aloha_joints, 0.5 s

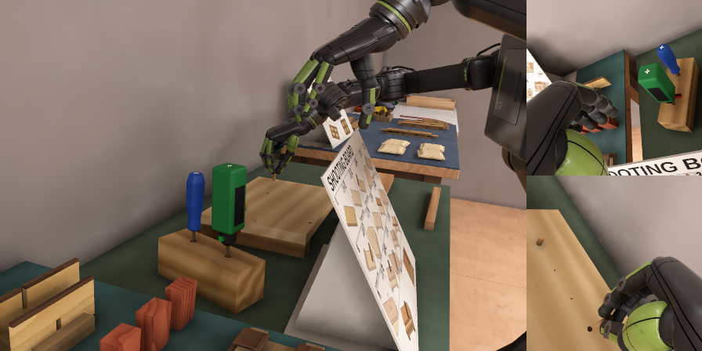R joints 74 33 -87 93 42 -53 52, 585 -67 120, 13 4 -99, 92 36 13, 0, tips 15 40 124, 24 55 125, 6 55 125, -9 40 64, -21 39 58. L joints 97 83 -74 116 75 -83 44, 439 399 321, 0 0 -100, -98 -20 0, 73, tips 15 -3 124, 21 -91 125, 4 -91 125, -12 -91 122, -27 -89 109. Torso joints 444. Base. Camera 414 1060 408, 17 -95 -26, -98 -19 7
[1.692, 1.456, -1.297, 2.030, 1.306, -1.446, 0.763, 0.76, 0.015, -0.003, 0.124, 0.021, -0.091, 0.125, 0.004, -0.091, 0.125, -0.012, -0.091, 0.122, -0.027, -0.089, 0.109, 1.298, 0.571, -1.516, 1.629, 0.741, -0.932, 0.907, 0.00, 0.015, 0.040, 0.124, 0.024, 0.055, 0.125, 0.006, 0.055, 0.125, -0.009, 0.040, 0.064, -0.021, 0.039, 0.058, 0.444, 0.000, 0.000, 0.000]

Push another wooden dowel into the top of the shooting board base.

[1.694, 1.456, -1.296, 2.030, 1.308, -1.448, 0.762, 0.76, 0.015, -0.003, 0.124, 0.022, -0.091, 0.125, 0.004, -0.091, 0.125, -0.012, -0.092, 0.122, -0.028, -0.093, 0.108, 1.276, 0.548, -1.522, 1.556, 0.726, -0.881, 0.884, 0.00, 0.015, 0.043, 0.123, 0.024, 0.053, 0.125, 0.006, 0.054, 0.124, -0.010, 0.040, 0.064, -0.021, 0.039, 0.058, 0.443, 0.000, 0.000, 0.000]
